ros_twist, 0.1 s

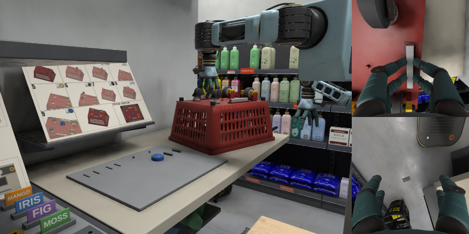R 333 -302 47, 0 0 -100, 0 100 0, 112, tips 19 -66 131, 19 66 131, -19 66 131, -19 -66 131. L 570 125 200, 0 1 -100, 100 5 0, 7, tips 18 11 130, 19 -13 131, -19 -12 130, -19 11 130. Base. Camera -402 902 303, 84 -52 -17, -52 -85 0

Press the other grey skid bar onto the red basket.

right_twist: {linear: {x: -0.004, y: 0.002, z: 0.002}, angular: {x: 0.00, y: 0.00, z: 0.00}}
right_gripper: {position: 0.112}
right_thumb: {thumb_x: 0.000, thumb_y: 0.000, thumb_z: 0.000}
right_index: {index_x: 0.000, index_y: 0.000, index_z: 0.000}
right_middle: {middle_x: 0.000, middle_y: 0.000, middle_z: 0.000}
right_ring: {ring_x: 0.000, ring_y: 0.000, ring_z: 0.000}
left_twist: {linear: {x: 0.001, y: 0.008, z: -0.021}, angular: {x: 0.00, y: 0.00, z: 0.00}}
left_gripper: {position: 0.000}
left_thumb: {thumb_x: 0.000, thumb_y: 0.000, thumb_z: 0.000}
left_index: {index_x: 0.000, index_y: 0.000, index_z: 0.000}
left_middle: {middle_x: 0.000, middle_y: 0.000, middle_z: 0.000}
left_ring: {ring_x: 0.000, ring_y: 0.000, ring_z: 0.000}
cmd_vel: {linear: {x: 0.000, y: 0.000}, angular: {z: 0.00}}
